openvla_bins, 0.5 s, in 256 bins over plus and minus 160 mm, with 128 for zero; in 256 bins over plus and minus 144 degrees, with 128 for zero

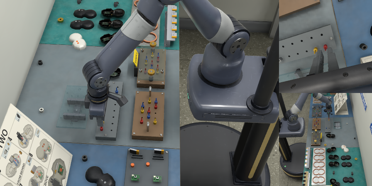R -132 94 1305, -1 67 74, -7 74 -67, 13. Base. Camera 1902, 0 -67 -74

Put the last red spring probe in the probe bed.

128 134 135 128 128 128 29 128 128 128
